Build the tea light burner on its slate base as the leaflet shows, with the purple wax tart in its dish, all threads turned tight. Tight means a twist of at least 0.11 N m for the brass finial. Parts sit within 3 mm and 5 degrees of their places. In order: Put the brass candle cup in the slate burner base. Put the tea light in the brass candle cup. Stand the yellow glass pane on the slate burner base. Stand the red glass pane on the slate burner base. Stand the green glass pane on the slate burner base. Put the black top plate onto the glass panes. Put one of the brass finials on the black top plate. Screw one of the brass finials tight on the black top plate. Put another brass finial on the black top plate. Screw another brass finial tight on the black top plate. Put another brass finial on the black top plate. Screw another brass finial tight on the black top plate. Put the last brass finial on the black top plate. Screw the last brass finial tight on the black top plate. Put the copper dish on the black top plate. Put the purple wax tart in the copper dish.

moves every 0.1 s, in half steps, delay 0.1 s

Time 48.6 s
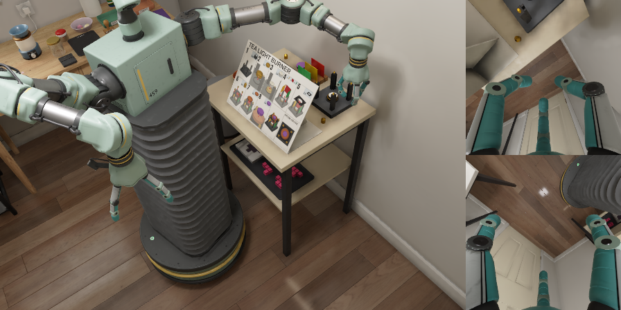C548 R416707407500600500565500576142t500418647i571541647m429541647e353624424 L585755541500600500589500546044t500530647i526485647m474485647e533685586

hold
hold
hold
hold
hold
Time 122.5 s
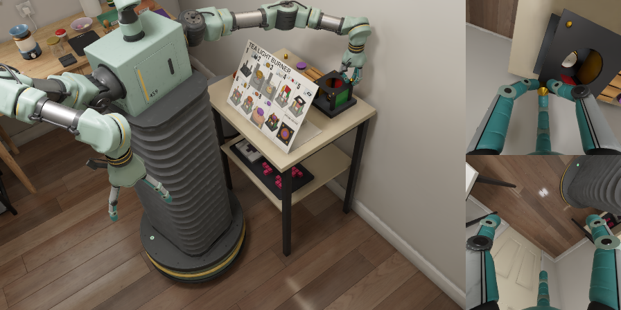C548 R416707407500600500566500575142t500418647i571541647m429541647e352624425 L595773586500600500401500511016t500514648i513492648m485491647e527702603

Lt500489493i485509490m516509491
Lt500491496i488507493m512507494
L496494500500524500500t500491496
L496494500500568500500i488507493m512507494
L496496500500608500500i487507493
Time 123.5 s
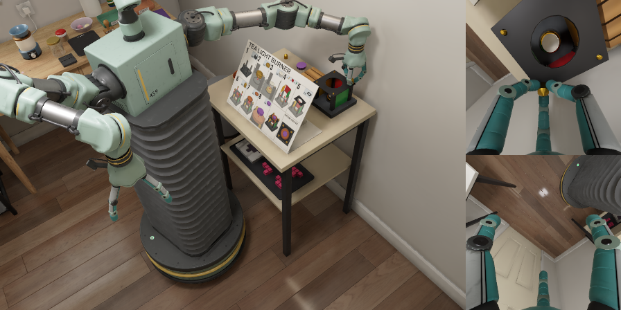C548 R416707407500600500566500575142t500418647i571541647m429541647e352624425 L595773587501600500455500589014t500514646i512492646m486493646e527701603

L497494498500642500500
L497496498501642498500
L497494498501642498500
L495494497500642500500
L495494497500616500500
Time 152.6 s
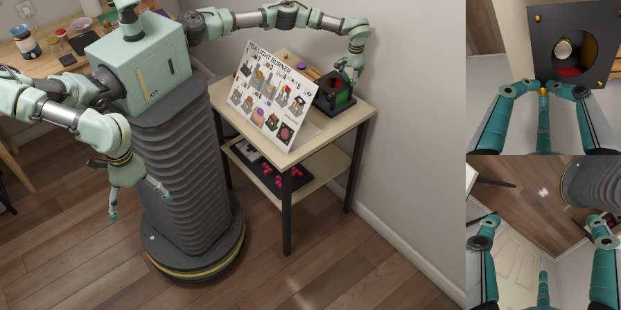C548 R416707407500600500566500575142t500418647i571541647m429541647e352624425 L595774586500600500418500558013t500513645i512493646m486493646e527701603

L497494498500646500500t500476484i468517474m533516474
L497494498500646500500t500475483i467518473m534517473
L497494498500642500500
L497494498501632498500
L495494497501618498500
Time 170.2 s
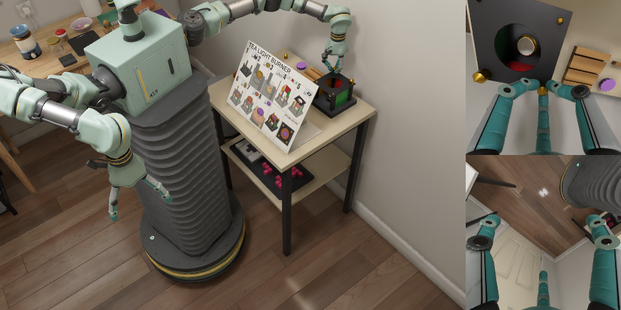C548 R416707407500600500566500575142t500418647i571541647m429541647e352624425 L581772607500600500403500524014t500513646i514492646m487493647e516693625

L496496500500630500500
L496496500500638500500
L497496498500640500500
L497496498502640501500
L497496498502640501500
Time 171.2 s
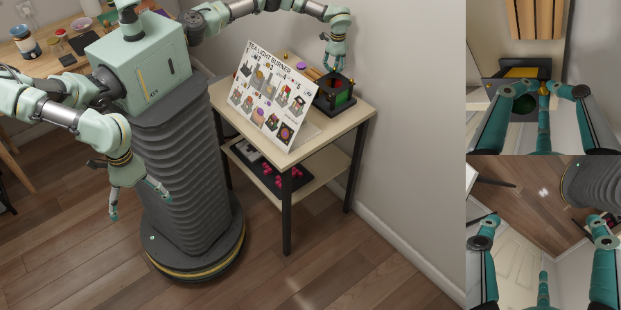C548 R416707407500600500566500575142t500418647i571541647m429541647e352624425 L581773607500600500544500590013t500514646i513493646m486494647e516693625

L494496499500574500500
hold
hold
hold
hold
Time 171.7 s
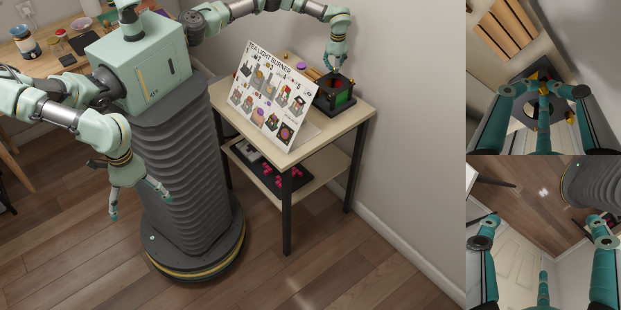C548 R416707407500600500566500575142t500418647i571541647m429541647e352624425 L581773607500600500588500547014t500514646i513493646m486494646e516693625

Lt500490495i489506494m514505493
L493496500500496500500t500497498i496502498m505502498
L493496500500494500500t500501500i501500500m499500500
L496496500500486500500t500502500i502499500m498499500
L496496500500452500500t500502500i503498500m498498500
L497496501500410500500t500502500i503498500m498498500
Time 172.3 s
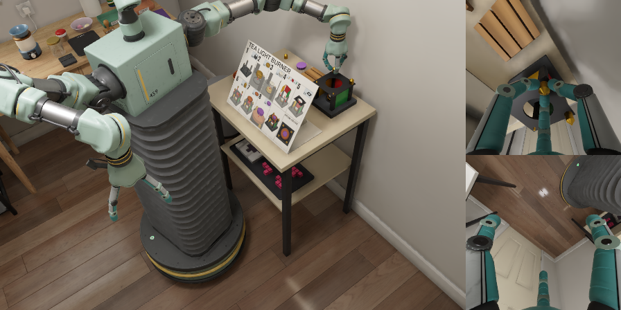C548 R416707407500600500566500575142t500418647i571541647m429541647e352624425 L581772607500600500587500549018t500517647i514493646m484494647e515693626

L497496501500378500500t500502500m498498500e509496493
L497496501500364500500i501499500
L498496499500362500500m499499500
L497496498501362498500t500501500m500499500
L496496500501360498500i501499501m500499500
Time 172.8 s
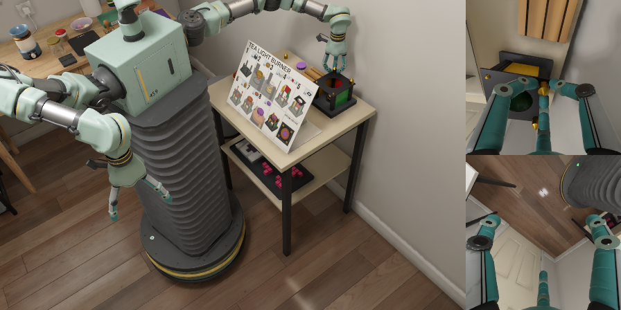C548 R416707407500600500566500575142t500418647i571541647m429541647e352624425 L581772607500600500527500596024t500520647i517491646m482491647e516693625

L496496500501360498500m500499500
L497496501500360500500
L497496501500360500500
L498496499498360499500
L498496499499368497500
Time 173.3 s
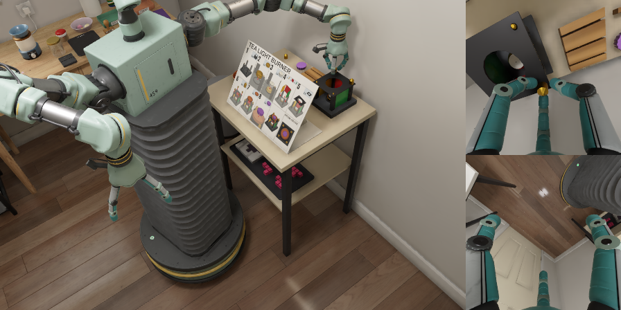C548 R416707407500600500566500575142t500418647i571541647m429541647e352624425 L581772607500600501426499567025t500521647i518490647m482490647e516693625

L497498501501406498500
L497496501500448500500
hold
hold
hold
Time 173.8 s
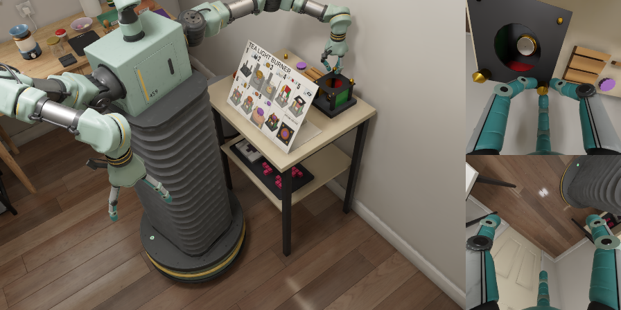C548 R416707407500600500566500575142t500418647i571541647m429541647e352624425 L581772607500600500402500522025t500521647i518490647m482490647e516694625

hold
Lt500494500i495502500m505502500
hold
Lt500494500i495503500m505503500
Lt500494500i499501500m505503500
Lt500497499i495503498m504502498
Lt500493496i489506494m510506494
Lt500489493i483510490m515509490
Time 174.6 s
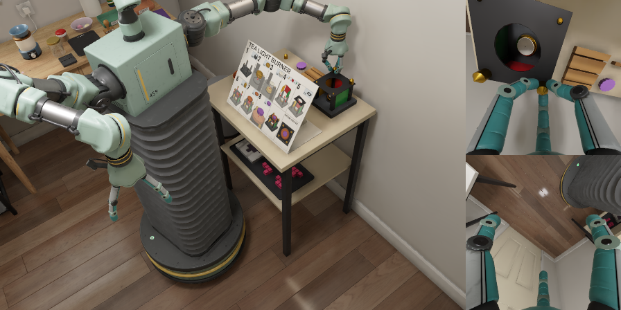C548 R416707407500600500566500575142t500418647i571541647m429541647e352624425 L581772607500600500402500522016t500514648i515491648m486492648e516694625

Lt500491495i487508493m512507493
L496496500500524500500i487507493
L496496500500568500500
L496496500500608500500m513506493
L496496500500630500500i487508493
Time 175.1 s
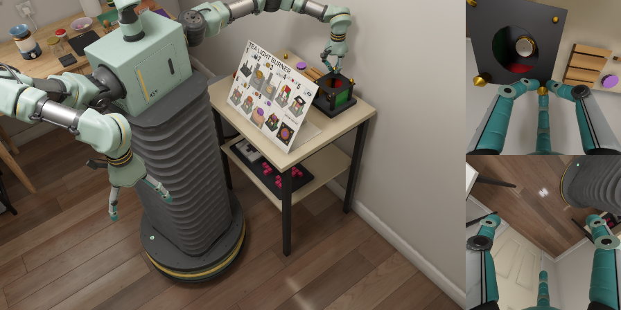C548 R416707407500600500566500575142t500418647i571541647m429541647e352624425 L581773607500600500406500534014t500514646i513492647m486493647e516694625

L496496500500638500500t500490495i486509492m515507492
L497496498500640500500t500489494i485510491m516508491
L497496498500640500500t500488494i484511490m518508490
L497496498500640500500
L496496500500642500500
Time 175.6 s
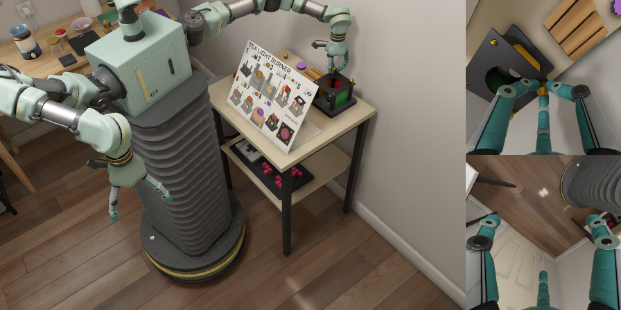C548 R416707407500600500566500575142t500418647i571541647m429541647e352624425 L581773607500600501474500597014t500513646i513492647m486493647e515694625

L494496499500642500500e506494497
L494496499502642501500
L494494499502640501500
L494496499501616503500
L494496499499574502500
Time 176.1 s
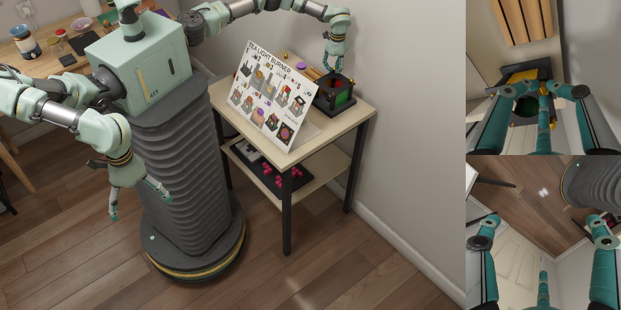C548 R416707407500600500566500575142t500418647i571541647m429541647e352624425 L581773607501600501568499573013t500514646i513492646m486494647e516693625

hold
hold
Lm518506490
hold
Lt500490495i488507493m514504493
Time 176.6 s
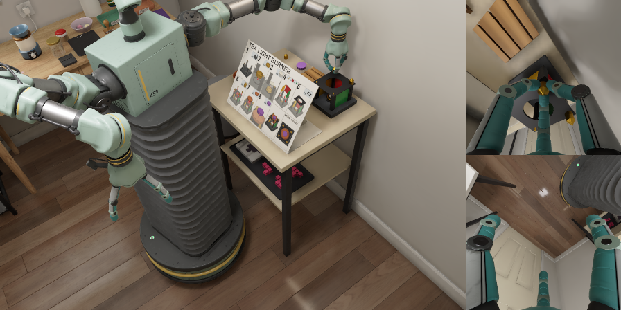C548 R416707407500600500566500575142t500418647i571541647m429541647e352624425 L581773607500600500588500547013t500514646i513493646m486494646e516693625

Lt500497498i496502498m505502498
L493494500500496500500t500501500i501500500m499500500
L495496501500494500500t500502500i502499500m498499500
L496496500500486500500t500502500i503498500m498498500
L496496500500452500500t500503500i504497500m497497500
L496496500500410500500i503498500
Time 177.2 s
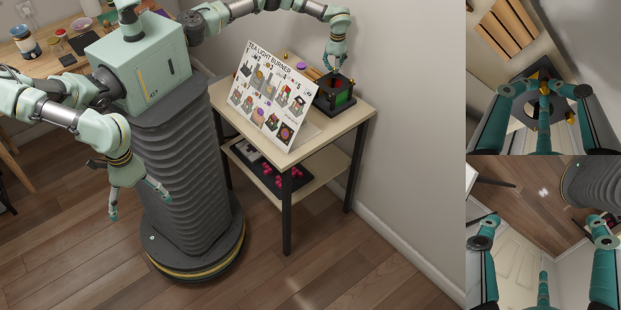C548 R416707407500600500566500575142t500418647i571541647m429541647e352624425 L581773607500600500587500549019t500518647i515492647m484493647e516693625

L497496501500380500500
L497496501501366498500
L498496499501362498500m500499500
L497496498500360500500
L497496501500360500500
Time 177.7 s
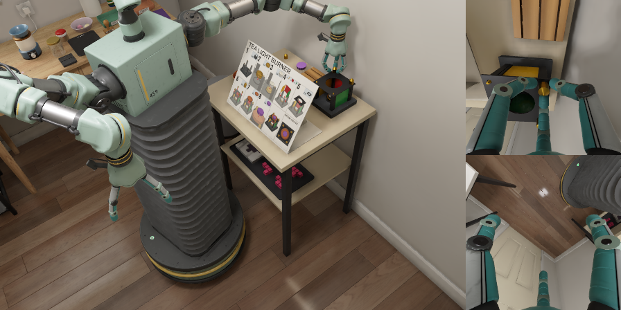C548 R416707407500600500566500575142t500418647i571541647m429541647e352624425 L581772607500600501537499593025t500520647i518490647m482491647e515693626

L497496501500360500500t500501500
L498496499501360498500
L498498499501360498500
L497496498501360498500
L496496500498368499500
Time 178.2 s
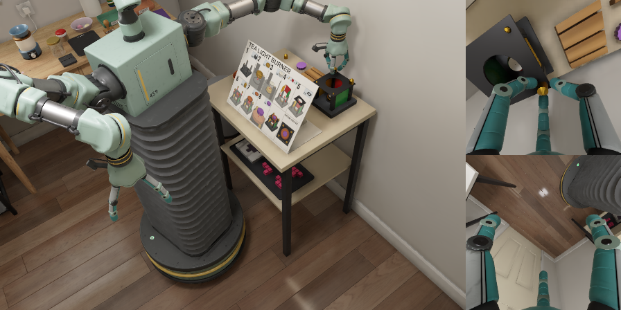C548 R416707407500600500566500575142t500418647i571541647m429541647e352624425 L581772607500600501433499574026t500521647i518490647m482490647e516694625

L496496500498406499500
L497496501500448500500
hold
hold
hold
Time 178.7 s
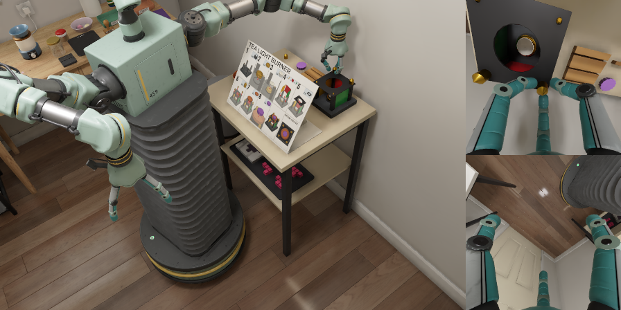C548 R416707407500600500566500575142t500418647i571541647m429541647e352624425 L581772607500600501403500523026t500521647i518490647m482490647e516694625

hold
Lt500494500i495502500m505502500
hold
Lt500494500i495502500m505503500
Lt500494500i499500500m505503500
Lt500498499i498501499m502501499
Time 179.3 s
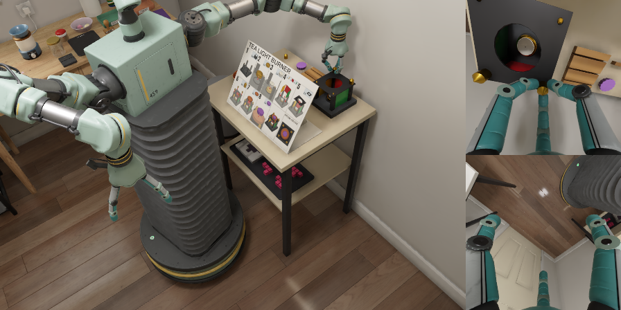C548 R416707407500600500566500575142t500418647i571541647m429541647e352624425 L581772607499600501402499522017t500515647i515492647m485492648e516694625

Lt500494496i492505495m508505495
Lt500491494i486508492m513508492
hold
L496496500498524499500t500491496i487507494e504496498
L496496500498566499500
L496496500500606500500t500490496m514506493
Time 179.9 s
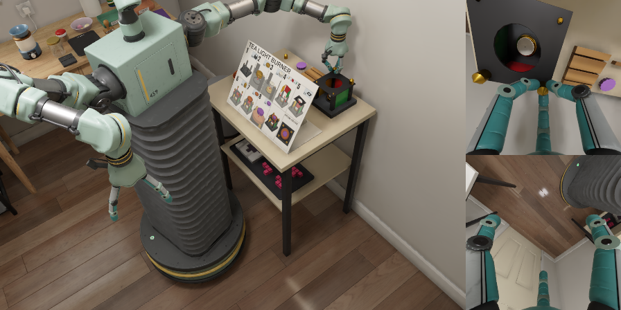C548 R416707407500600500566500575142t500418647i571541647m429541647e352624425 L581773607500600501403499524014t500514646i514492646m486493647e516694625

L497496501500630500500i488508493
L496496500500638500500t500489495i487508493m516507492
L496496500500642500500t500489494i485509491m517508490
L497496498500642500500t500488493i484510490m518509489
L497496498500642500500
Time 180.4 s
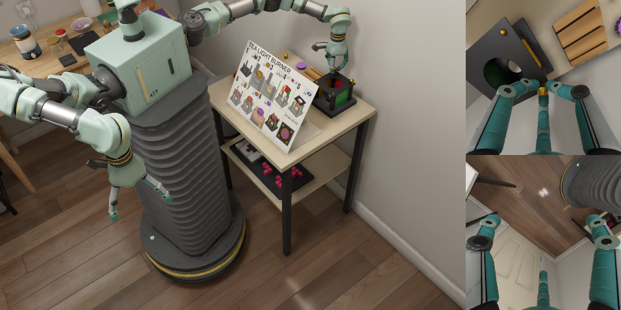C548 R416707407500600500566500575142t500418647i571541647m429541647e352624425 L581773607500600500455500589014t500513646i513492646m486493647e516693625

L497496498500640500500t500488494i485510491m518508490
L496496500500640500500
L494496499502642501500
L494496499502642501500
L494496499502618501500e505492496
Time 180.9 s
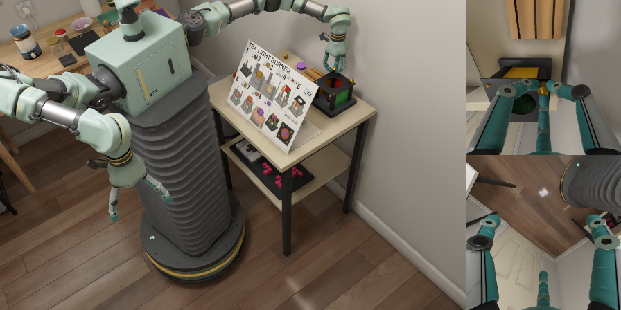C548 R416707407500600500566500575142t500418647i571541647m429541647e352624425 L581773607500600500552500585013t500514646i513493646m486493647e516693625

L494496499500574500500
hold
hold
hold
hold
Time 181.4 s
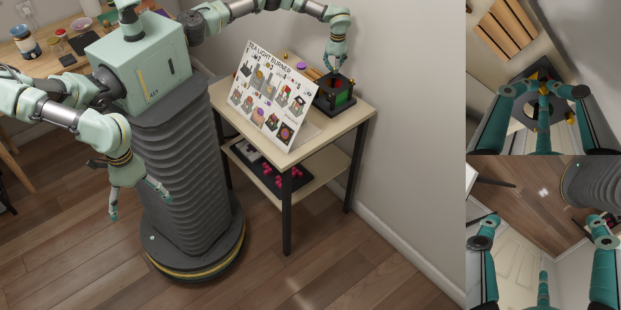C548 R416707407500600500566500575142t500418647i571541647m429541647e352624425 L581773607501600501588499547014t500514646i513493646m486493647e516692625

Lt500490495i488506494m514505493
L494496499499496502500t500497498i496502498m505502498
Lt500501500i501500500m499500500
L496496500500486500500t500502500i502499500m498499500
L496496500500450500500t500502500i503498500m497498500
L496496500500410500500t500503500i503497500m497497500
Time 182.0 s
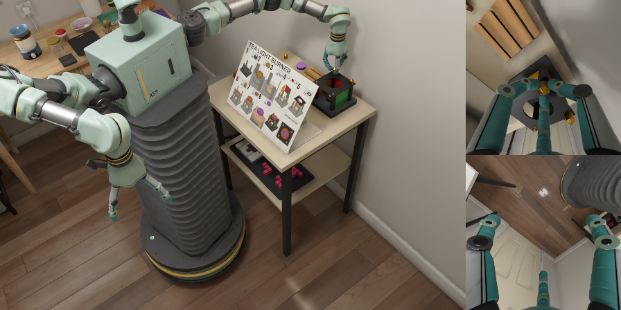C548 R416707407500600500566500575142t500418647i571541647m429541647e352624425 L581773607500600500586500551018t500517647i515493646m484493647e516692625

L497496501500378500500i502498500
L497496501500366500500
L497496501501362498500
L497496501501362498500t500501500i501499500
L497496501501360498500
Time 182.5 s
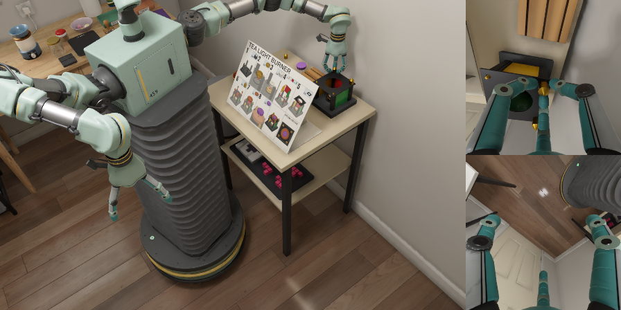C548 R416707407500600500566500575142t500418647i571541647m429541647e352624425 L581773607500600500527500596024t500520647i517490646m482490647e516693625

L497496501500360500500
L496496500500360500500
L497496498500360500500
L498496499501360498500
L498498499501368498500
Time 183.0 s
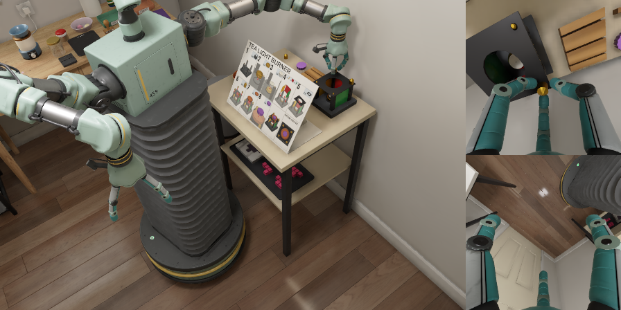C548 R416707407500600500566500575142t500418647i571541647m429541647e352624425 L581773607499600501426499567026t500521647i518490646m481490647e516693625

L497496501499406497500
L496498500498448499500
hold
hold
hold
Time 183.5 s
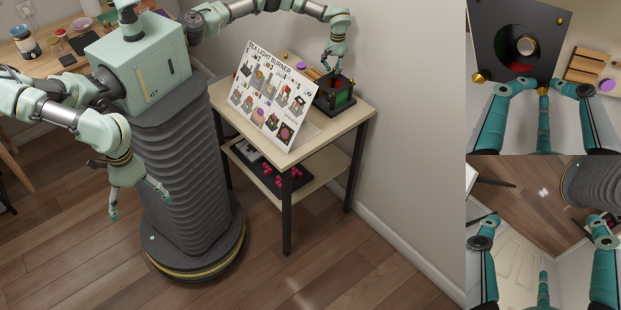C548 R416707407500600500566500575142t500418647i571541647m429541647e352624425 L581773607500600500402500522026t500521647i518490646m481490647e515694625

hold
Lt500494499i496502500m505502499
hold
Lt500495500i496502500m505502500
Lt500496500i496503500m500499500
Lt500496500i500501500
L497496501t500496498i494503497m507504497
Lt500493496i489506494m512507494
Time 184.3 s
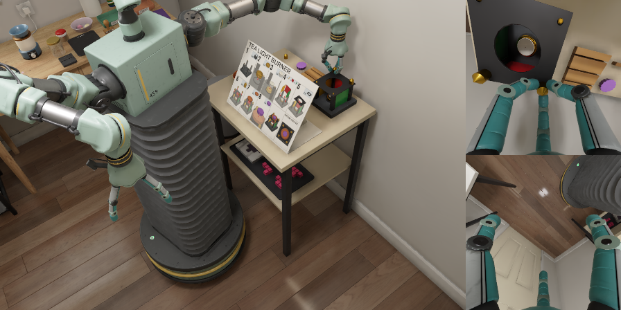C548 R416707407500600500566500575142t500418647i571541647m429541647e352624425 L581773607500600500402500522017t500514647i514492647m485491647e516694625

Lt500492495i488507493m513508493
L497496501500524500500m511507494
L497494501500566500500
L496494500500606500500i489506494m511505494
L497494501500630500500
L496494500500638500500i489507494m512505494
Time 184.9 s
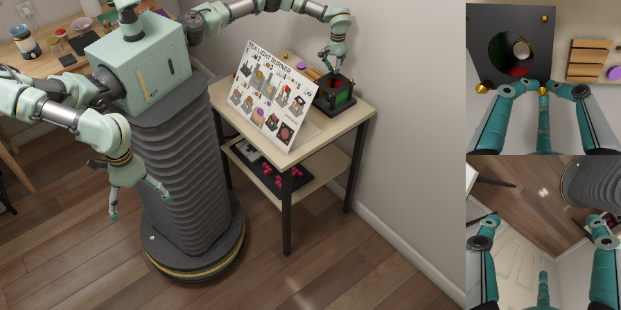C548 R416707407500600500566500575142t500418647i571541647m429541647e352624425 L581773607500600500413500549014t500514646i513492646m486493646e516694625

L497494498500642500500t500490495i487508493m514506493
L497494498500642500500t500489495i486509492m516507492e506494494
L497494498500642500500t500489494i485509491m517508491
L497494498500640500500
L494494499500640500500
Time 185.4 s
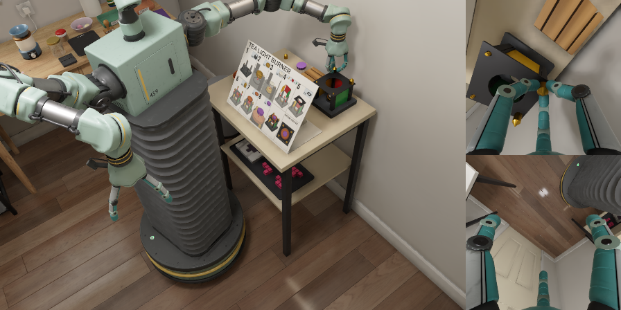C548 R416707407500600500566500575142t500418647i571541647m429541647e352624425 L581773607500600500494500600014t500514646i513492646m486493646e516693625

L494494499500640500500
L494494499500642500500
L494494499500618500500
L494494499500574500500t500488494i486508492m517506492
hold
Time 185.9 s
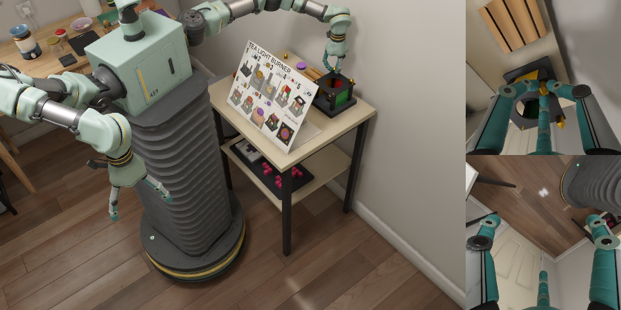C548 R416707407500600500566500575142t500418647i571541647m429541647e352624425 L581773607500600500575500566014t500514646i513493646m486494646e516693625

hold
hold
hold
Lt500490495i489506494m513504494
L494494499502498501500t500497498i496502498m504501498
L494494499502496501500t500501500i501500500m499500500
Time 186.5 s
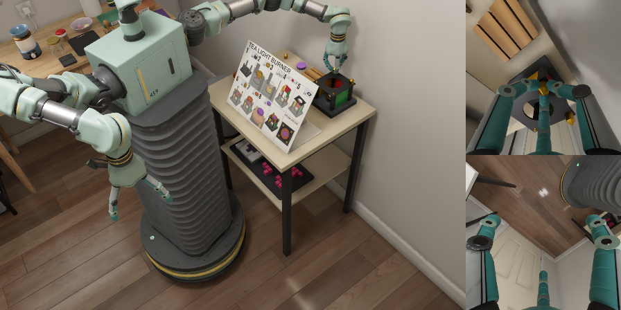C548 R416707407500600500566500575142t500418647i571541647m429541647e352624425 L581773607500600500588499547014t500515646i513493646m486494646e516693625

L496496500500488500500t500502500i502499500m498499500
L496496500500450500500t500502500i503498500m498498500
L496496500500410500500t500502500m498498500
L497496501500378500500
L497498501500366500500
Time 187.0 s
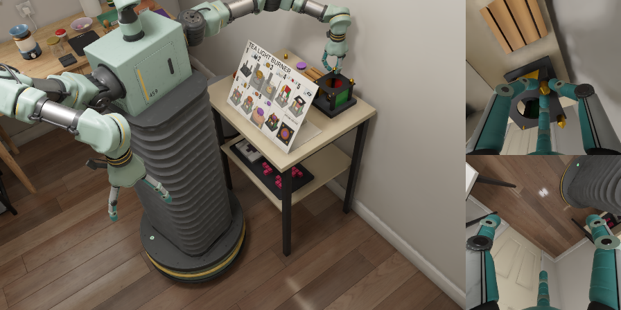C548 R416707407500600500566500575142t500418647i571541647m429541647e352624425 L581772607500600501569500572022t500519647i516491646m483492646e516693625

L497498501501362498500t500501500i501499500m499499500
L497496501501360498500m500498500
L496496500501360498500t500501500
L497496501498360499500t500501500i501499500
L498496499498360499500
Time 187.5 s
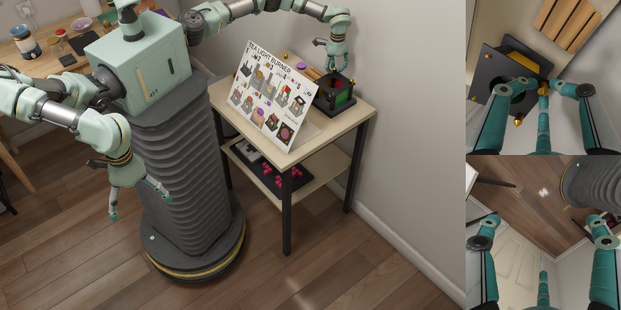C548 R416707407500600500566500575142t500418647i571541647m429541647e352624425 L581773607500600501477499597024t500520647i517490646m482490647e516694625

L497496501500360500500e506498494
L497496498501362498500
L498496499501368498500
L496496500501406498500
L497496501500448500500
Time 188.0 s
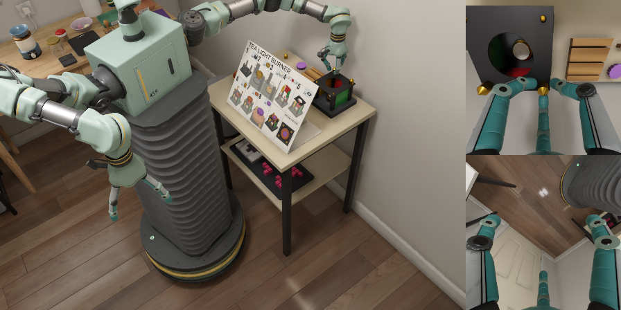C548 R416707407500600500566500575142t500418647i571541647m429541647e352624425 L581773607500600501407500536025t500521647i518490646m482490647e516693625

hold
hold
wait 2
Lt500495500i496502500m504502500
hold
Lt500495500i496502500m504502500
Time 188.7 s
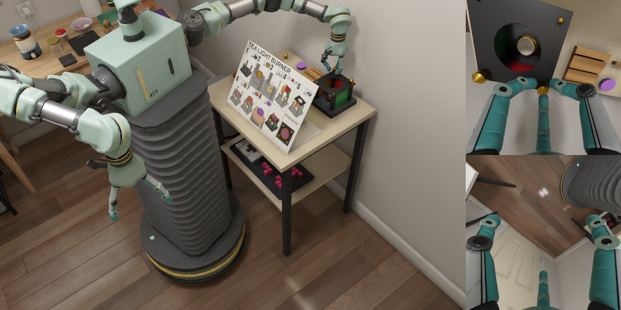C548 R416707407500600500566500575142t500418647i571541647m429541647e352624425 L581773607500600501402499522023t500519647i517490646m483491647e516693625

Lt500495500i496502500m505502500
Lt500495500i501500500m501500500
Lt500497498i496503498m505503497
Lt500493495i489506494m511507493
Lt500488493i483510490m517510490
L496496500500524500500
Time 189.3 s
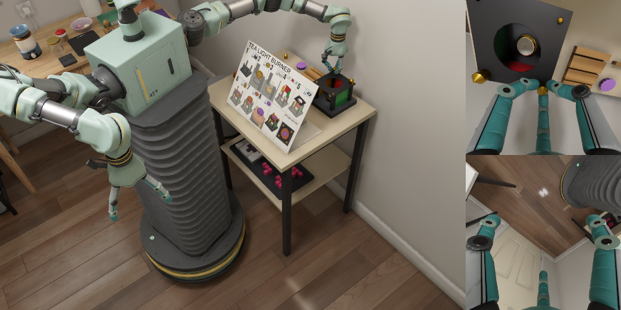C548 R416707407500600500566500575142t500418647i571541647m429541647e352624425 L581773607500600501402499522014t500514646i514492646m487493646e516693625

L496496500500566500500
L496496500500606500500m516508491
L496494500500630500500
L496494500500638500500
L496496500500640500500
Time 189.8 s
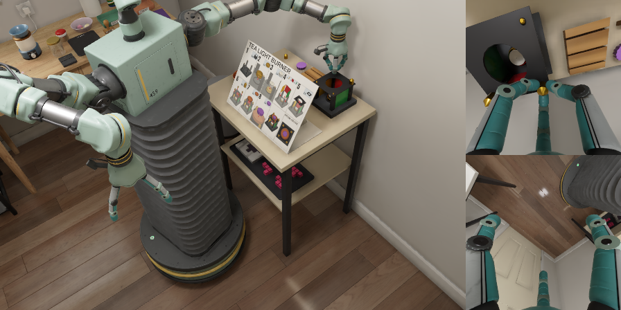C548 R416707407500600500566500575142t500418647i571541647m429541647e352624425 L581773607500600501431499572014t500513646i513492646m487493646e516693625

L496496500499640502500
L496496500499642502500
L496496500499642502500
L494496499500642500500
L494494499500640500500
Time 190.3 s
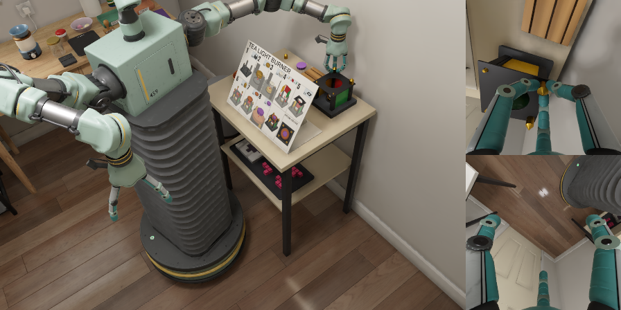C548 R416707407500600500566500575142t500418647i571541647m429541647e352624425 L581773607500600500525500597014t500514646i513492646m486493646e516693625

L494494499500640500500
L494496499502616501500m517507491
L494496499502574501500
hold
hold
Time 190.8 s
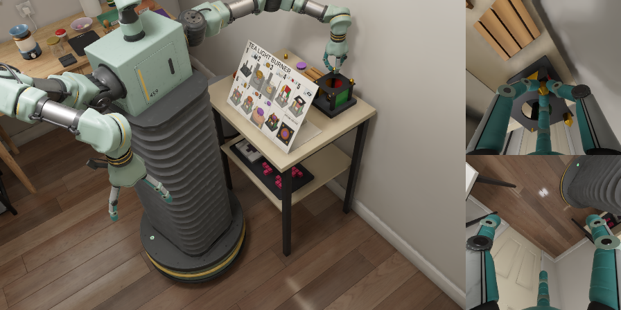C548 R416707407500600500566500575142t500418647i571541647m429541647e352624425 L581773607500600501587499549014t500514646i513493646m486494646e516693625

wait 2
Lt500491495i489506494m513504493
L493494500500496500500t500497498i496502498m505502498
Lt500501500i501500500m499500500
L495496501500488500500t500502500i502499500m498499500
L495496501500452500500t500502500i503498500m498498500e505494496
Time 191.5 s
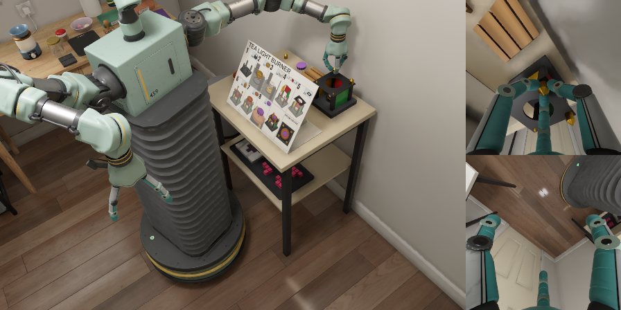C548 R416707407500600500566500575142t500418647i571541647m429541647e352624425 L581773607500600501588499548016t500516647i514493646m485494646e516693625

L496496500500408500500t500502500i503498500m498498500
L498496499500378500500i501499500m498498500
L498496499500364500500
L497498501500362500500t500501500i500499500
L497496501501360498500t500502500i501499501m500499500
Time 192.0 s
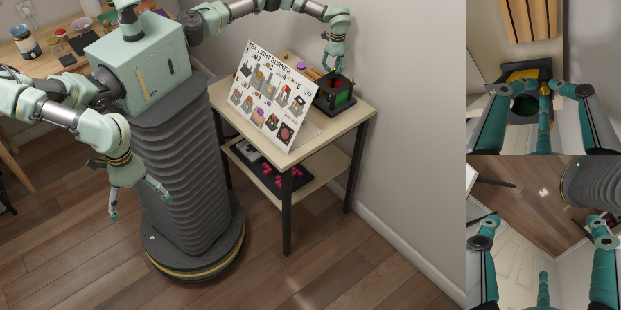C548 R416707407500600500566500575142t500418647i571541647m429541647e352624425 L581773607500600501545500589023t500519647i517491646m482491646e516693625

L497496501501360498500m500499500
L496496500501360498500m500499500
L496496500499360497500
L498496499499362497500
L497496501499362497500
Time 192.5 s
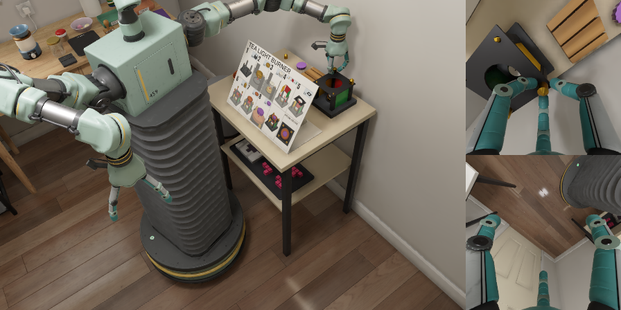C548 R416707407500600500566500575142t500418647i571541647m429541647e352624425 L581773607500600501449499586025t500521647i518490647m482490647e516693625

L498496499500368500500
L497496501500404500500
hold
hold
hold
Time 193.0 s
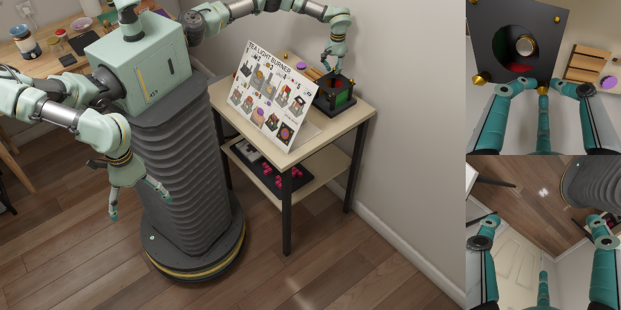C548 R416707407500600500566500575142t500418647i571541647m429541647e352624425 L581773607500600501403500526025t500521647i518490647m482490647e516694625

hold
hold
Lt500494500i495503500m504502500
hold
Lt500494500i495503500m505502500
Lt500494500i499501499m505502500
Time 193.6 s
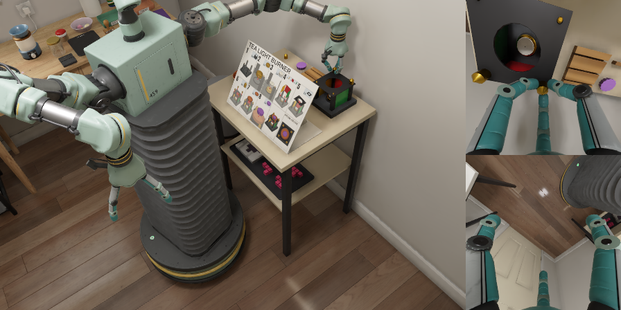C548 R416707407500600500566500575142t500418647i571541647m429541647e352624425 L581773607500600501402500522018t500516647i515491648m485492647e516694625

Lt500499499i497502498m501501499
Lt500494497i491505495m507504496
L497498498t500491495i485509493m512507493
Li486508493
L496496500500524500500
L497496501500566500500
